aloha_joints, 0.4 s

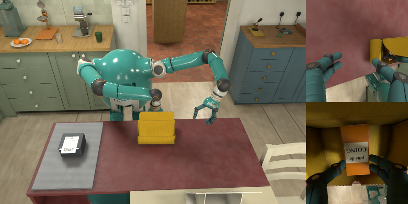R joints 124 7 -83 71 -77 82 0, 393 201 62, 3 1 -100, -2 -100 -1, 50, tips 0 -33 145, 12 34 146, -12 34 146. L joints 46 113 -29 90 -45 79 -94, 434 461 152, 15 -40 -90, -10 -91 39, 68, tips 0 43 145, 12 -42 147, -12 -41 147. Torso joints 437. Base. Camera 1412 144 1113, -76 3 -64, 4 100 0
[0.795, 1.964, -0.507, 1.573, -0.786, 1.371, -1.646, 0.54, 0.000, 0.043, 0.145, 0.012, -0.042, 0.147, -0.012, -0.041, 0.147, 2.171, 0.119, -1.450, 1.239, -1.345, 1.425, 0.005, 0.39, 0.000, -0.033, 0.145, 0.012, 0.034, 0.146, -0.012, 0.034, 0.146, 0.437, 0.000, 0.000, 0.000]

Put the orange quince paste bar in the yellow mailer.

[0.795, 1.961, -0.506, 1.571, -0.788, 1.373, -1.645, 0.54, 0.000, 0.044, 0.145, 0.012, -0.042, 0.147, -0.012, -0.042, 0.147, 2.142, 0.105, -1.474, 1.236, -1.371, 1.395, 0.006, 0.27, 0.000, -0.017, 0.141, 0.012, 0.018, 0.143, -0.012, 0.024, 0.144, 0.437, 0.000, 0.000, 0.000]
